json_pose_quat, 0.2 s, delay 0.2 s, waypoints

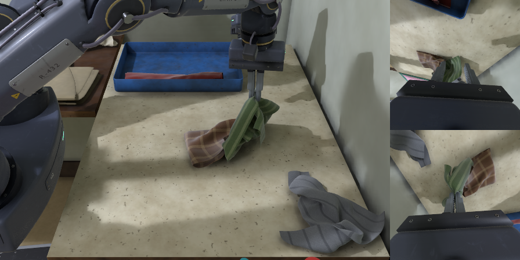R 617 33 151, 5 1 -100, -95 31 -5, 3. L 658 224 132, -6 -46 -89, 99 7 -11, 46. Base. Camera 398 -712 611, 9 80 -59, 99 -11 0
{"right": {"position": [0.617, 0.033, 0.151], "rotation": [0.023, -0.586, 0.810, -0.011], "gripper": 0.003}, "left": {"position": [0.658, 0.224, 0.132], "rotation": [0.136, 0.652, 0.720, -0.196], "gripper": 0.046}, "base": [0.000, 0.000, 0.000]}

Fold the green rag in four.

{"right": {"position": [0.618, 0.014, 0.139], "rotation": [0.019, -0.584, 0.812, -0.016]}, "left": {"position": [0.655, 0.219, 0.135], "rotation": [0.112, 0.672, 0.715, -0.156]}, "base": [0.000, 0.000, -0.001]}
